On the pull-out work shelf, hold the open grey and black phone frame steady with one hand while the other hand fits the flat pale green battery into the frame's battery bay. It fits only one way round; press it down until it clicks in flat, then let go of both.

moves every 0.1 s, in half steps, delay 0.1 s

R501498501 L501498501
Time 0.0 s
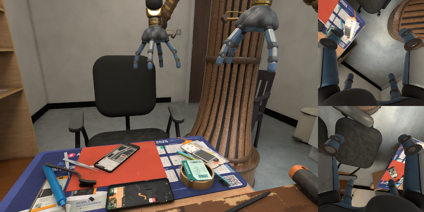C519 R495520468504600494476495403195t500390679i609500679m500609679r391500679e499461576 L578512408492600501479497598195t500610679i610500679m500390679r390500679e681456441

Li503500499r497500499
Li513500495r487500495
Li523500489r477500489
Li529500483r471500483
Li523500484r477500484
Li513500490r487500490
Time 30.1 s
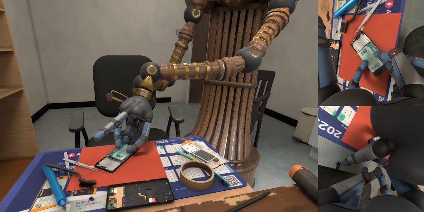C519 R469589404486568428401488507000t500527661i532505689m499536690r468504690e515551551 L469583381469585457413492549024t500523677i644500659m503480676r359500662e592511436

Li492500506m497508496r508500506
L508512500i492500506r508500506
Ri489500497 L507506499t500507504i507500494m500488506r494500494
L507504499t500509505
L506504500t500510505m500489506r489500491
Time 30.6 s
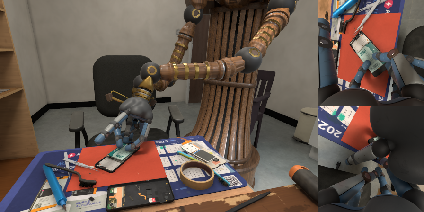C519 R469588404486568428401488507000t500527661i532506689m499536690r468504690e515551551 L469583381469585457413492549018t500520677i643500661m501483675r361500663e592511436

L503506500497496497500t500509504m499490505r493500494
Lt500509504m498490505
Ri490498498 Lm498489506
R503498500500500500500 L503500500500500500500t500508504m498488506
L503500500t500507503m497487506
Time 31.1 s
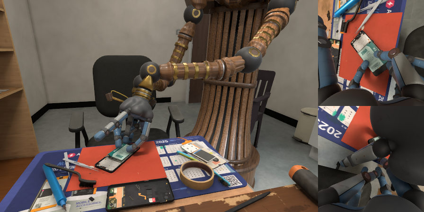C519 R469588404487568428401488507000t500527661i531505689m499536690r468504690e515551551 L469582381469585456413493548027t500526679i646500658m501479677r354500657e592511436

Lm497488505
R501502501i493499498 Lt500503501m497489504
L503504500t500502500
Lt500501500
R501504501i494499498 L504508502t500501500m497493503
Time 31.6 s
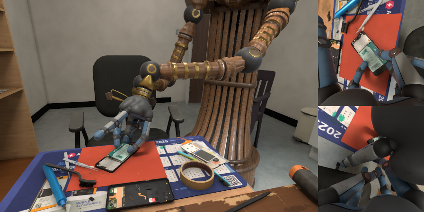C519 R469588404487568428401488507000t500527661i530505689m499536690r468504690e516551551 L469582381469585456413493548037t500528680i646500658m501472680r354500657e592511436

R501506501 L506510500500498500500t500499500m497494502
R501508501i494499498 L506510500501496499500
R501508501i494499498 L504510499501496499500m496495502
L504510499501496499500t500498499
L506512497t500498499m495496501
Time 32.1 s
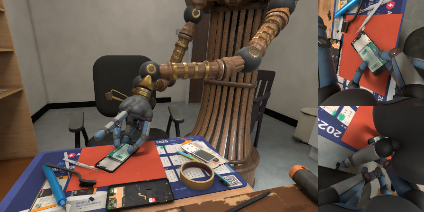C519 R469589404487567427401488507000t500527661i532505689m499536690r468504690e516551552 L469582381470585456412492546036t500528680i646500658m502472680r354500657e592511436

Ri493500498 L504512496500496497500t500497499m495497501
R503506500 L504512496m494497501
L503512497m494497502
Ri492500498 L503512497t500498500m495498502
Lt500499500
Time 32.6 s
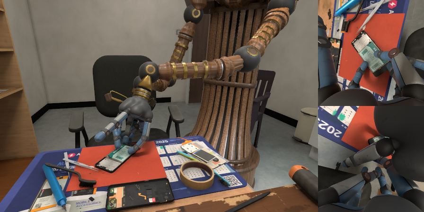C519 R469589404487567427401488507000t500527661i533506689m499536690r468504690e516551552 L469582380471585456411493545032t500525679i646500658m500474679r354500657e590510437

Ri491499498
Lt500501500m496497502
R501506499
hold
R503506500 L500508500497500497500
L500510500497500494500
L501510501497502494500
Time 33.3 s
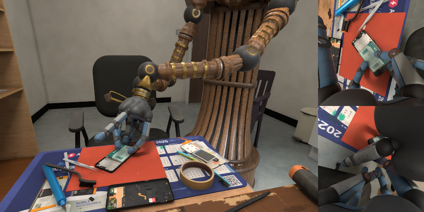C519 R469589404487567427401488507000t500527661i532505690m499536690r468504690e516551552 L469582380473585455411495545032t500525679i646500658m499474679r354500657e589509437

L501512501497502497500m497497502
hold
L504512502499502499500
Ri491500498
L504514502
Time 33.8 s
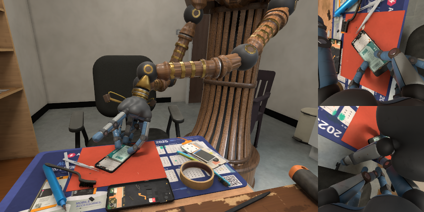C519 R469589404487567427401488507000t500527661i533505690m499536690r468504690e516552552 L470583380474585455412498548031t500525679i646500658m499475679r354500657e588509437

L503512500m498497502
L503512500499500501500
hold
hold
R500490503i492499498 L506492500
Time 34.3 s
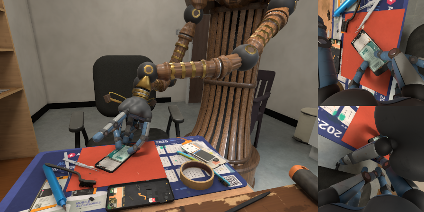C519 R469589404486567427401488507000t500527661i532506690m499536690r468504690e517552552 L470583380474585455412499548030t500525679i646500658m500475679r354500657e589509437

R500472508 L513470502m497496502
R495450524 L528442504497500503500
R490436539504500499500i502500500 L546422509496500504500t500502500m502499499e555522468
R486438553509500498500i506500501 L559422511493500504500t500507500m502495499e563526471
R485448557510500496500 L562430511491500502500t500513500m502490499e560528480
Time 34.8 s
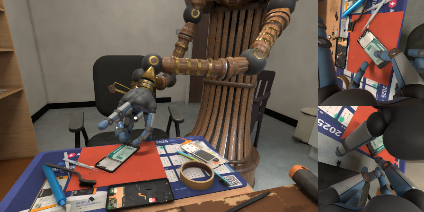C519 R467580409487568428401488507000t500527661i525505688m499536690r468504690e517552554 L475572381472584453412498548034t500526679i646500658m498472680r354500657e598513433

R484462553507500496500i504500501 L559444511491498502500t500512500m501489499e553526487
R484470547506500497500 L551454508491498502500
R489478538506500497500 L541466506
R492484527i501500500e480494508 L531478504497500500500
R498492513e483494505 L517488504
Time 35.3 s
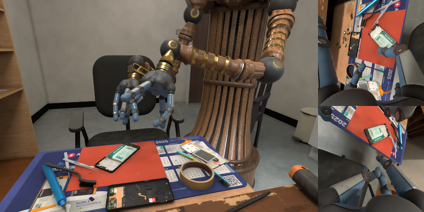C519 R463569423488573433401491507000t500527661i532505689m499536690r468504690e516552558 L490557384469579447412498548060t500540679i646500658m500461679r354500657e614522429

R500498506501500499500e489496500
Re493496495 L501498501
hold
hold
R503498500
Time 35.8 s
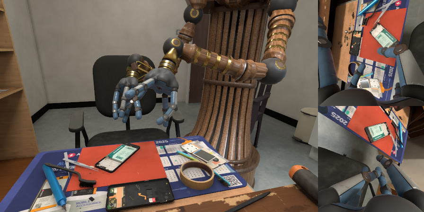C519 R462569424489574434401492507000t500528661i532505689m499536690r468504690e515552558 L491556384470579447412499548060t500540679i646500658m500460679r354500657e614522429

hold
hold
hold
L503498500
hold
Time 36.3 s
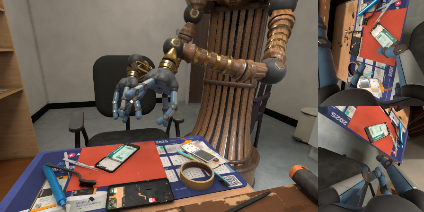C519 R462569424489574434401492507000t500528661i532505689m499536690r468504690e515552558 L491556384470579447412499548060t500540679i646500658m500460679r354500657e614522429

hold
hold
hold
hold
hold
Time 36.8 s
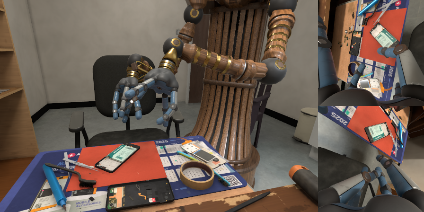C519 R462569424489574434401492507000t500528661i532505689m499536690r468504690e515552558 L491556384470579447412499548060t500540679i646500658m500460679r354500657e614522429

done
